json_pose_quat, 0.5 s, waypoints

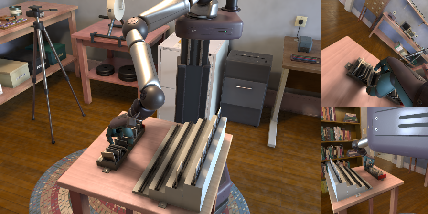R 548 -301 55, -1 -1 -100, -33 -94 2, 36, tips 15 12 125, 15 82 125, 7 44 74, -10 41 66, -21 39 59. Base. Camera 1408 -150 720, -86 -1 -51, -2 100 2
{"arm": {"position": [0.548, -0.301, 0.055], "rotation": [0.008, 0.986, -0.169, -0.003], "gripper": 0.036, "thumb": [0.015, 0.012, 0.125], "index": [0.015, 0.082, 0.125], "middle": [0.007, 0.044, 0.074], "ring": [-0.010, 0.041, 0.066], "little": [-0.021, 0.039, 0.059]}, "base": [0.000, 0.000, 0.000]}

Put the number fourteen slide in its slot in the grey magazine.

{"arm": {"position": [0.551, -0.302, 0.046]}}
